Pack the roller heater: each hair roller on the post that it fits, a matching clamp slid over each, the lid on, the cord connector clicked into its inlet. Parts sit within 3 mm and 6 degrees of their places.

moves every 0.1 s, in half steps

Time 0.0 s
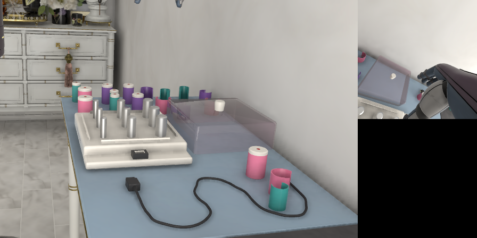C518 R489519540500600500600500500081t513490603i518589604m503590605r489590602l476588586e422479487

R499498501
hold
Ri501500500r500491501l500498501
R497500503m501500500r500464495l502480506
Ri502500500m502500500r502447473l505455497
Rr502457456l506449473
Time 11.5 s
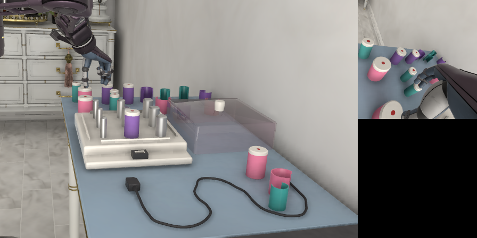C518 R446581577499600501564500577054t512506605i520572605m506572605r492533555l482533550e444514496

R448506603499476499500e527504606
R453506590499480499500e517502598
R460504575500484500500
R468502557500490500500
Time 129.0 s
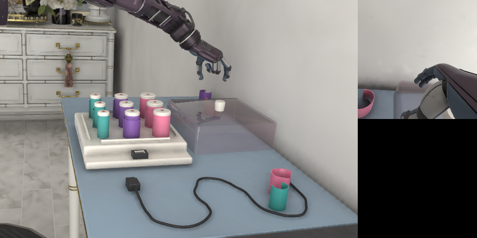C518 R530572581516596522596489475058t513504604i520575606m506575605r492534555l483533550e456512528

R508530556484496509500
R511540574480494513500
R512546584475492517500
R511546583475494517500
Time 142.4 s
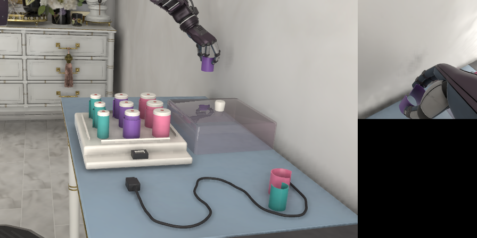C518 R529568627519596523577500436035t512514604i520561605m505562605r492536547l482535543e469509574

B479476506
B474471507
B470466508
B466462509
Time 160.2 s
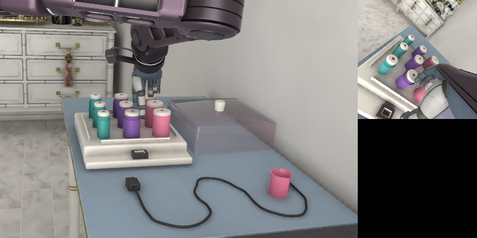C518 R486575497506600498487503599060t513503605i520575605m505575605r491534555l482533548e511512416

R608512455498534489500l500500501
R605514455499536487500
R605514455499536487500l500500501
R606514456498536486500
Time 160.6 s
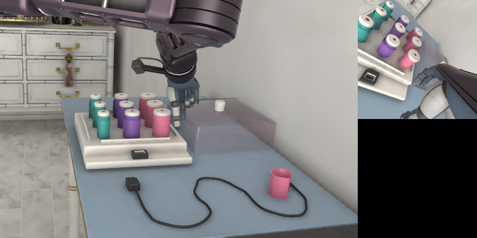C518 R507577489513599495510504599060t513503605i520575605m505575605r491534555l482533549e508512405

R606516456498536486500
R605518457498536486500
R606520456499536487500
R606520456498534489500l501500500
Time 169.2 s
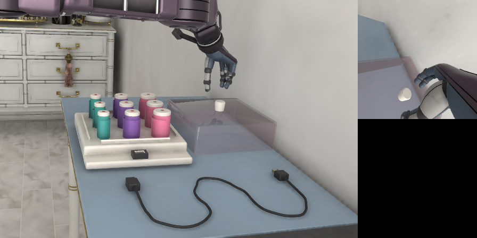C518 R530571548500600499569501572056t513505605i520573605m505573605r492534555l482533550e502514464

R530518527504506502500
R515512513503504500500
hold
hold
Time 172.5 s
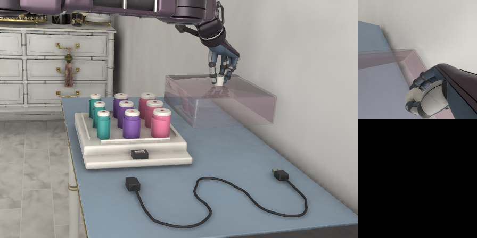C518 R530564550501600500571499570018t513522605i521552605m505553605r492534548l482534544e501512466

R422422471e520452463
R404446466e515460469
R392470463e512474472
R388488462499502501500e508484479
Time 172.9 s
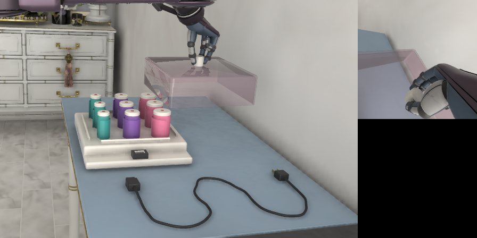C518 R514554544501600501572499570018t513522605i521552605m505553605r491534548l482534543e505505459

R388494462t503525491r500501499l500501499e502472490
R385498462499502501500e494456503
R385496462e485440514
R387498460499502501500e479432519
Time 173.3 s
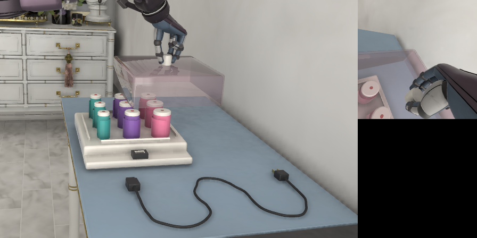C518 R496553538501600501572499569018t513522605i521552605m505553605r491535547l482535543e504498459

R397502462e472434526
R411506468e468446533
R432512476e471458530
R453514484e476470525
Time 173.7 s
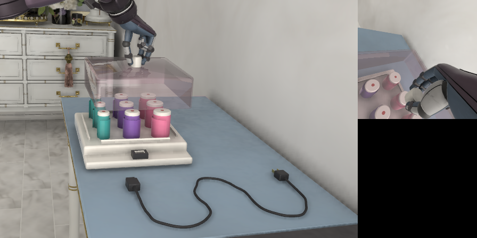C518 R477555531501600501573499568018t513522605i521552605m505553605r491535547l482535542e499487464

R475510491e484482515
hold
hold
hold
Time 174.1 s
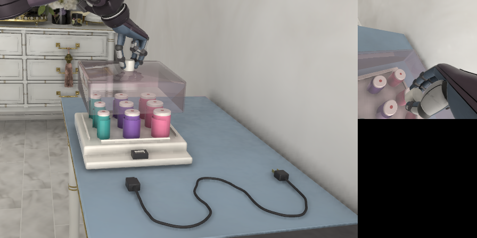C518 R474557530500600500573500568018t513522605i521552605m505553605r491535547l482535542e497485466

R499508499500502500500
R500524500500504500500t504525491r500501500
R500546500
R499558501
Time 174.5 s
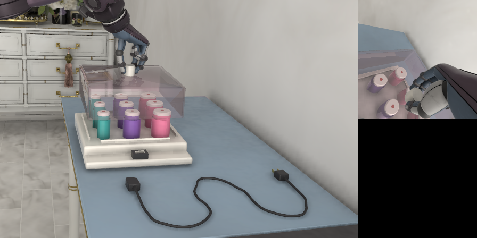C518 R474560530500600500574500567018t513522605i522552605m505553605r492536547l482535542e497488468

R497558500
R496548498500500500500e497530517
R497532497e495518513
R497522497
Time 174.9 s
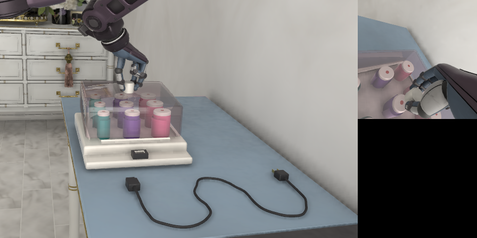C518 R474570530500600500574500567018t514522605i522552605m505553605r492536547l482535542e497494471

R499516499
R497514500
R497508500
hold
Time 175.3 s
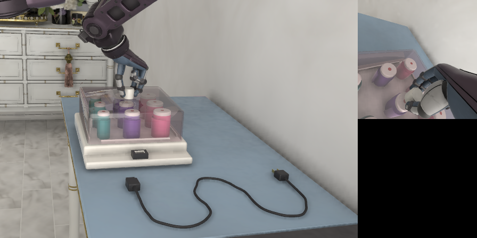C518 R474574530500600500574500567018t513522605i522552605m505553605r492536547l482535542e497496471

hold
R497500497t502513497i498493498m500495498
Rt500499500i500499500m500499500
Rt500498500i500502500m500502500
R497498500t500496500i500504500m500504500
R497490500t500491499i500511499m500510499r500500501l500500501
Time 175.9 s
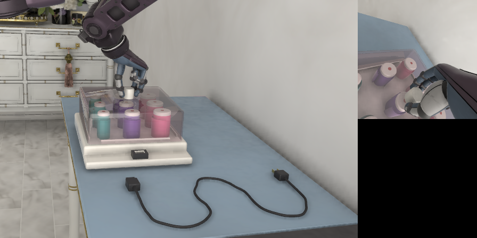C518 R474574530500600500574500567025t513519605i522556606m505556605r492536547l482535542e497496471

R497480500t499493500i499512499m500509500r500497503l500499502
Rt499497500i498507500m500506500r500498505l501498505
Ri498501500r500499503l500499503
R499508499t500502500r500500502
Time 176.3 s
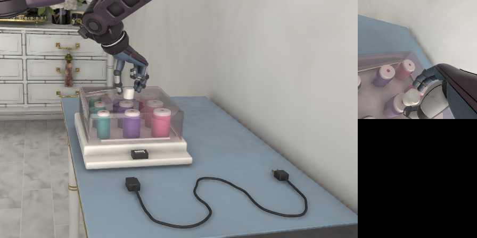C518 R474572530500600500574500567039t513514605i520565605m505564605r492534551l482533546e497495471

R499518499r500500502l500500501
R497518500
R497508500r500500502
Rr500500502l500500501
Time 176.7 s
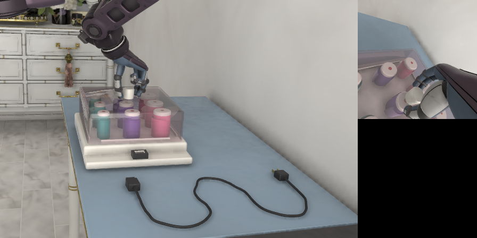C518 R474575530500600500574500567037t513515604i520564605m505564605r492534554l482533548e497496471

Rl500500501
Rr500500502l500500501
R497494500l501500501
R497484500l501500501e499480501
R497470500e499466501
R497454500l500500501e499452501
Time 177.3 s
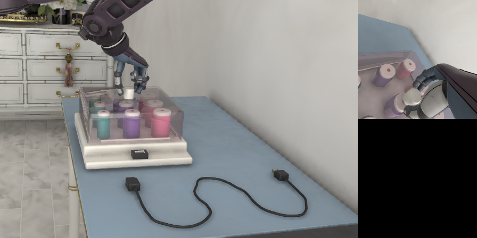C518 R474572530500600500574500567037t513515604i520564605m505564605r492534556l482533549e497493471

R497442497e500446497
R497438497e502444496
R499442499e500446497
R499450501e500452500
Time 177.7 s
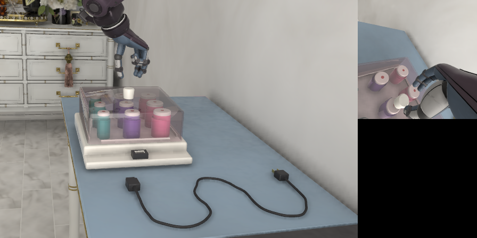C518 R474561530500600500574500567037t513515604i520564605m505564605r492534556l482533550e497483471

R497452500e500454500
R497454500e500454500
R497452500e500454500
R497454500e500454500
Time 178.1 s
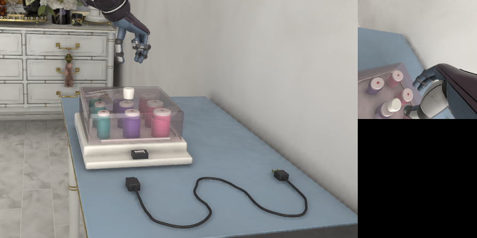C518 R474552530500600500574500567037t513515604i520564605m505564605r492534556l482533550e497474471

R497456500e500456500
R497466500e500464503
Re500478503
hold
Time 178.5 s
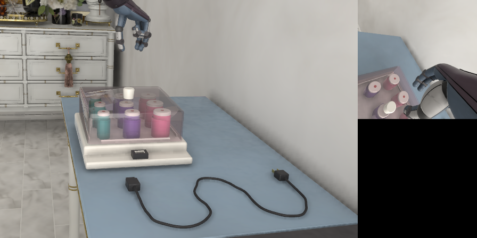C518 R474546530500600500574500567037t513515604i520564605m505564605r492534556l482533550e497467472

R497500497
hold
hold
hold
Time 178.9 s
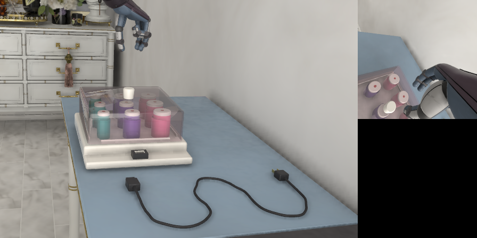C518 R474546530500600500574500567037t513515604i520564605m505564605r492534556l482533550e497467471

R497498500
R498500504501494501500
R500504508504486502500
R502508514508476503500
R504510519511464503500
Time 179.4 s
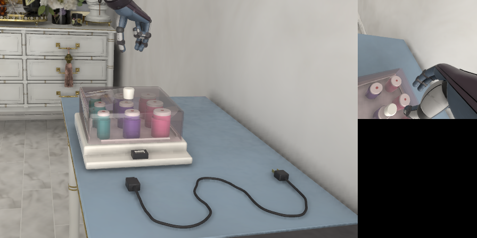C518 R474547532499600502569499573037t513515604i520564605m505564605r492534556l482533550e498468470

R503510521515450502500
R504510519518438499500e533530450
R507510510524426494500e538538435
R510512499526418487500e538540426
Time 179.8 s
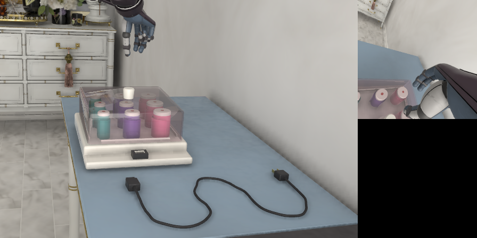C518 R475549535496599510543493590037t513515604i520564605m505564605r492534556l482533550e503473462

R512516481529410479500e537540417
R510518461528404471500e533540412
R508526435528398463500
R509536410526394457500
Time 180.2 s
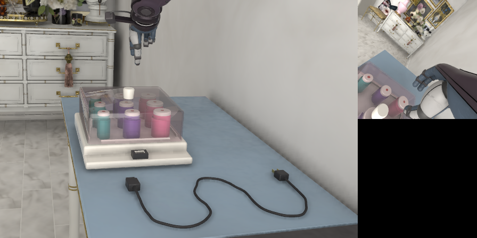C518 R478553530501596529475473593037t513515604i520564605m505564605r492534556l482533550e509480446

R510544387523394454500
R511554365520394454500
R512558350514396457500
R515560336510398461500e498516407
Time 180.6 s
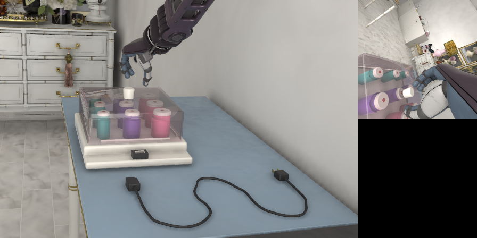C518 R481562507504590544416479550037t513515604i520564605m505564605r492534556l482533550e511485428

R514556335503406468500e494512413
R515552336498416474500
R514542348495426480500
R514534362492436486500
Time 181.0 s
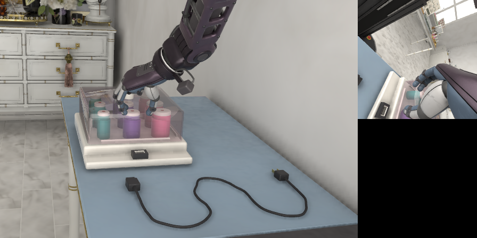C518 R483571477495589545400496497037t513515604i520564605m505564605r492534556l482533550e510487413

R511524389492448491500
R509516415492462494500
R505508449494478497500
R502504476497490497500
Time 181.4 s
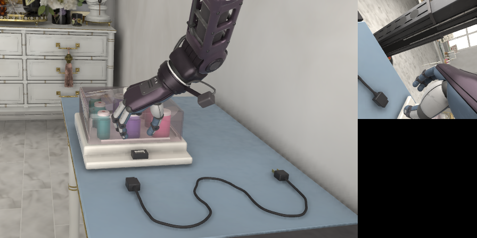C518 R485575459488591540404500471037t513515604i520564605m505564605r492534556l482533550e508486407

hold
hold
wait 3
R497498503
hold
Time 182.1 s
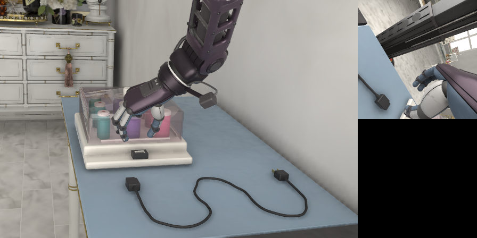C518 R485575458488591539405500469037t513515604i520564605m505564605r492534556l482533550e508486406

hold
R499500501
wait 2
R499508501t500499500i500501500
R499520501
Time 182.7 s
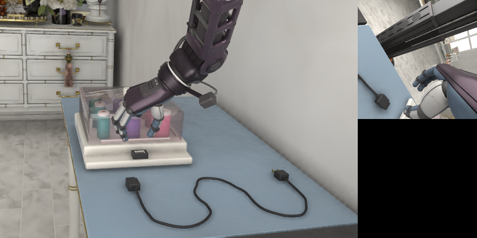C518 R485576459488591539405500469037t513515604i520564605m505564605r492534556l482533550e508486407

R499538501e502522520
R499552501
R499560499
R500562500500500500500
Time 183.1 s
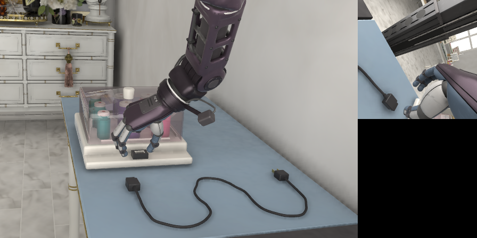C518 R485585459487591539405500469038t513514604i520565605m505564605r492534556l482533550e509491412

R499552501
R497538500
R497520500
hold
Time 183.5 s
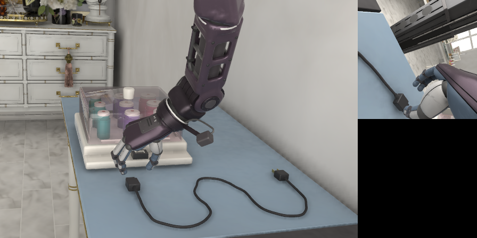C518 R485592459487591539405500469038t513514604i520565605m505564605r492534556l482533550e509496417

hold
hold
R495522510t500505500i500495500m500495500
R492544518
R491554522t500505500i500495500m500495500
